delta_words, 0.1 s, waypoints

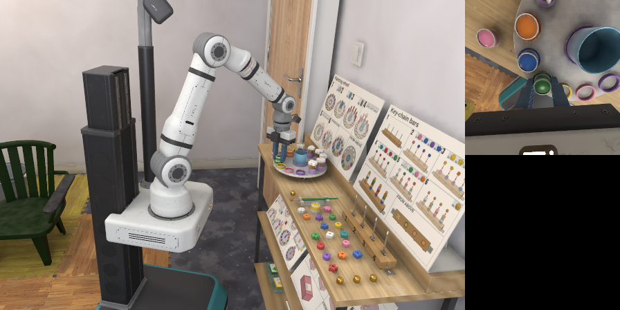R 201 602 1341, 0 100 0, 70 0 -71, 27. Base. Camera 655, 1 41 91, 100 -2 0

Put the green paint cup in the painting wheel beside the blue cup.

R left 1 down 2 tipright 1 close 3 B500500500
